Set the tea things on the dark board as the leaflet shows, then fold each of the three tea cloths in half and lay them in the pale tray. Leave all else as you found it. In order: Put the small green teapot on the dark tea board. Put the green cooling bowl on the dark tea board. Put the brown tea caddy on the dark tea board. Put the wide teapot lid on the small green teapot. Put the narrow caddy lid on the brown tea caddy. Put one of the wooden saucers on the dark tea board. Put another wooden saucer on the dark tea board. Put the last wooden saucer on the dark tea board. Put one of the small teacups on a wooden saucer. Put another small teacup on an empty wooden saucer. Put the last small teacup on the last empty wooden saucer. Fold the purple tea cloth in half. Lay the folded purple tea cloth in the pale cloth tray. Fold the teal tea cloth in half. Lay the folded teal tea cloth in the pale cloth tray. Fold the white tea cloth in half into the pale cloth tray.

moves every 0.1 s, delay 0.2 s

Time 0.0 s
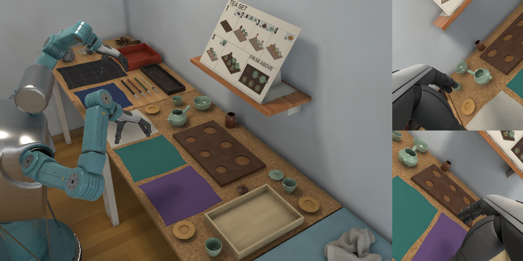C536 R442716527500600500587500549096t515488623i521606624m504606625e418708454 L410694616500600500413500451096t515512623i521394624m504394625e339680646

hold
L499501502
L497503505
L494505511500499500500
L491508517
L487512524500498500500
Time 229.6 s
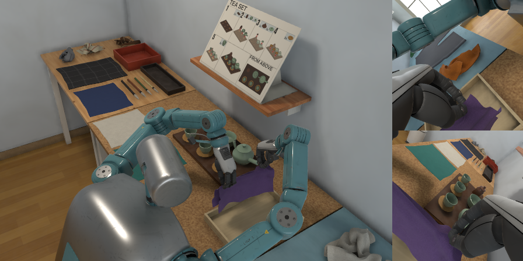C536 R567731505500600499445501584000t514548621i520555624m503551624e567712426 L529731482499600501446499584000t517453621i521440625m504446625e466711545

hold
hold
hold
hold
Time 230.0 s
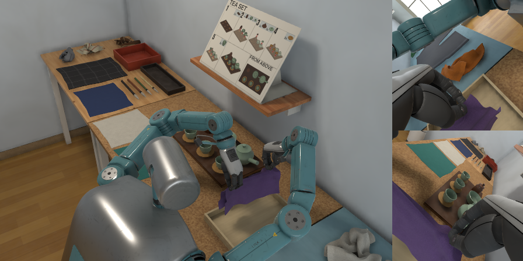C536 R571731504500600499445501584000t514548621i520555624m503551624e572712424 L533731481499600500446499584000t517453621i521440625m504446625e472711543

hold
hold
R500500500
hold
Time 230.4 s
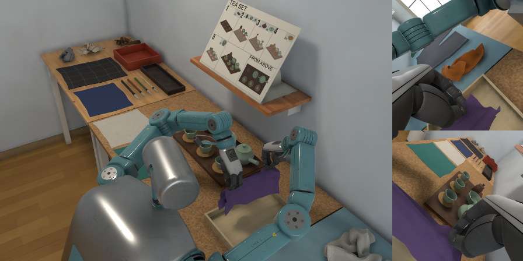C536 R571731504500600499445501584000t514548621i520555624m503551624e572712424 L533731481499600500446499584000t517453621i521440625m504446625e471711543

L500500500
hold
hold
hold
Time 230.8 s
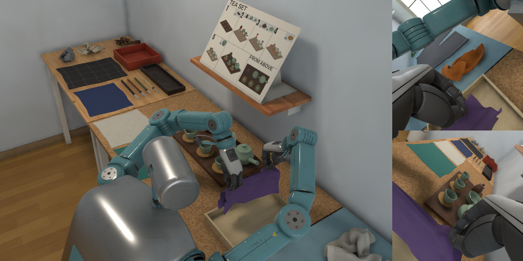C536 R571731504500600499445501584000t514548621i520555624m503551624e572712424 L533731481499600500446499584000t517453621i521440625m504446625e471711543

hold
hold
hold
hold
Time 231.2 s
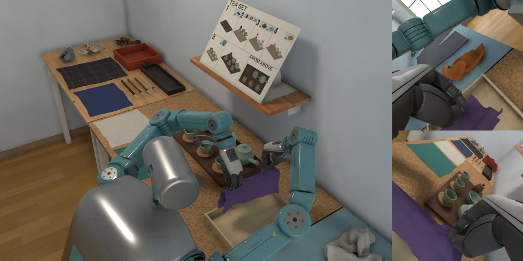C536 R571731504500600499445501584000t514548621i520555624m503551624e572712424 L533731481499600500446499584000t517453621i521440625m504446625e471711543

hold
hold
hold
hold
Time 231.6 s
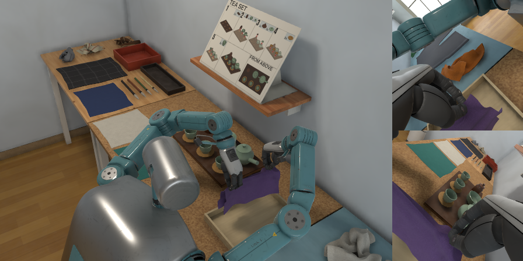C536 R571731504500600499445501584000t514548621i520555624m503551624e572712424 L533731481499600500446499584000t517453621i521440625m504446625e471711543

hold
hold
hold
hold
hold
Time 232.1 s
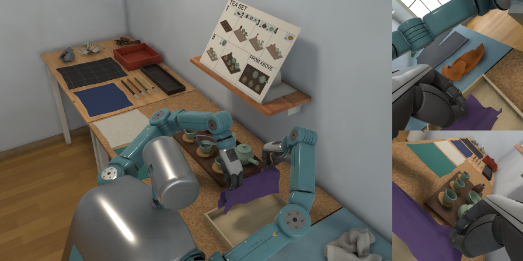C536 R571731504500600499445501584000t514548621i520555624m503551624e572712424 L533731481499600500446499584000t517453621i521440625m504446625e471711543

R500501501
L499502501
R499503502 L498504502
R498505504 L498505503
R497507505 L498506504
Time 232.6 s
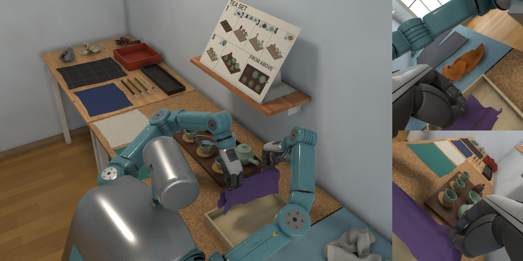C536 R570731504500600499445501584000t514548621i520555624m503551624e572713424 L533731481499600500446499584000t517453621i521440625m504446625e471712543

R496507506 L497508505
R495508507 L496510505
R495509508 L496510505
R495510507 L496510506
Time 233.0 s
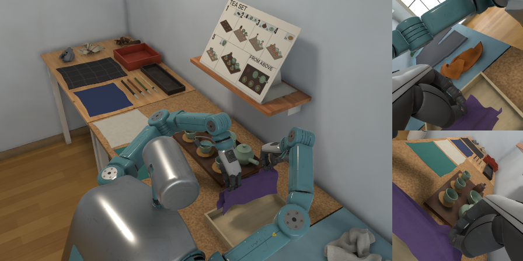C536 R569734506500600499445501584000t514548621i520555624m503551624e572714425 L532734483499600500446499584000t517453621i521440625m504446625e470714544

R496510507 L496511505
R497511506 L497511503
R498511503 L499511501
R500512500 L501511498
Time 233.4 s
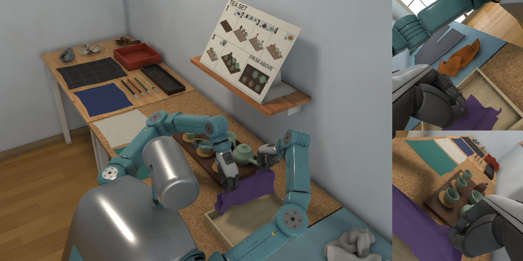C536 R567738509500600499445501584000t514548621i520555624m503551624e571716427 L530738485499600500446499584000t517453621i521440625m504446625e467717546

R503511497 L503511496
R504510494 L504509494
R505509492 L505508492
R506509492 L505508492
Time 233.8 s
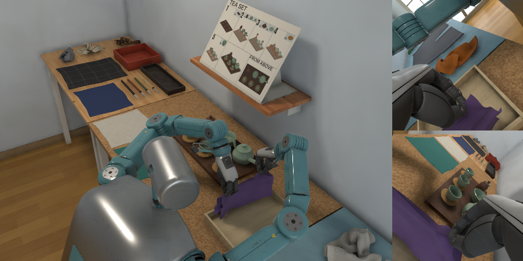C536 R567742509500600499445501584000t514548621i520555624m503551624e572719426 L530742485499600500446499584000t517453621i521440625m504446625e467719547

R505509493 L504509493
R504509494 L503509495
R503509496 L502508496e502500499
R502506498 L502506497
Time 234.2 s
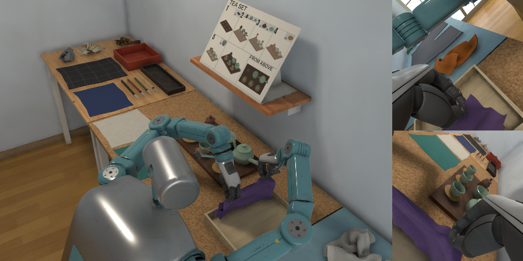C536 R569746506500600499445501584000t514548621i520555624m503551624e575722422 L532746481499600500446499584000t517453621i521440625m504446625e470721546

R501504499 L501504498
R501502499
hold
R500500500
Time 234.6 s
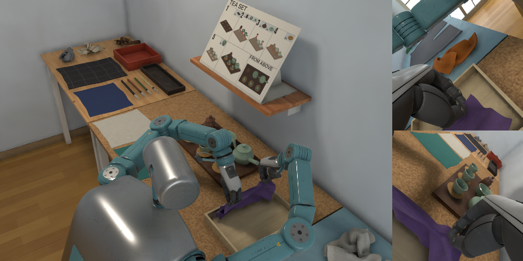C536 R570749505500600499445501584000t514548621i520555624m503551624e576724421 L533749480499600500446499584000t517453621i521440625m504446625e471721546

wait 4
R501500499 L501500499
R502500497501500500500 L502500497
R504500494501500501500e503499492 L503500494501500500500
R506500492502500501500 L505500491502500501500
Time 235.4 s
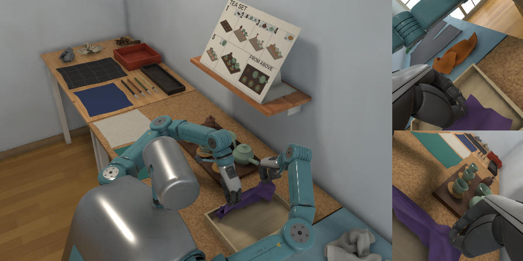C536 R570749505500600499445501584000t514548621i520555624m503551624e576724420 L533749480499600500446499584000t517453621i521440625m504446625e471721545

R507500489503500501500 L506500489502499501500
R508502488503499502500 L508502488502499501500
R509502488503499502500 L508502489502499501500
R508502488502500502500 L507502488502500501500
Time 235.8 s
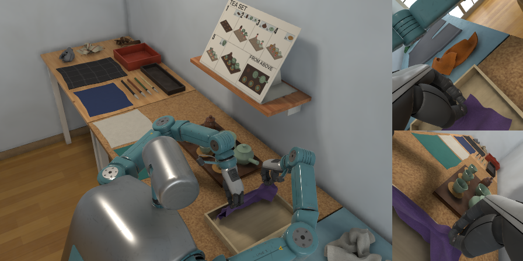C536 R572749501499600502445498584000t514548621i520555624m503551624e578725416 L535749477498600503445497584000t517453621i521440625m504446625e474720543

R507504488502500501500 L507503488502500501500
R508504489503500501500 L507504488502500501500
R507504490503500502500 L507505490502500502500
R506504491 L506504491502500502500
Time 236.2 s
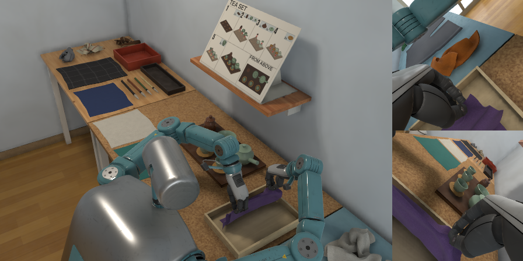C536 R575750497497600505445494583000t514548621i520555624m503551624e580728410 L538750473497600505445494583000t517453621i521440625m504446625e479718539

R505503494501500501500 L504503494
R503502496 L502502496501500500500
hold
hold
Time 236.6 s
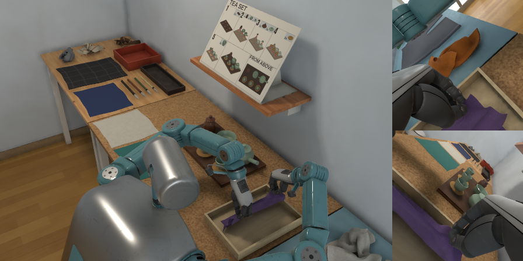C536 R578752493494599508445490583000t514548621i520555624m503551624e582730406 L541752468494599508445490583000t517453621i521440625m504446625e483718535

hold
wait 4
R500499501 L500498501
R500497501500501500500 L499496502
R500495502 L499495504499501500500
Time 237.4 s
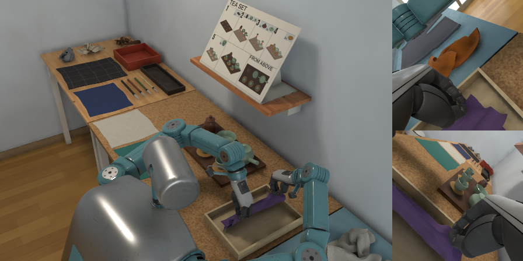C536 R578752492494599509445490583000t514548621i520555624m503551624e582731405 L541752468494599509445490583000t517453621i521440625m504446625e484717535

R500494502499502499500 L498495505499502499500
R500495503499502499500 L498496506499502499500
R500497503499502499500 L498496506499502500500
R501498503499503499500 L498498508499503500500
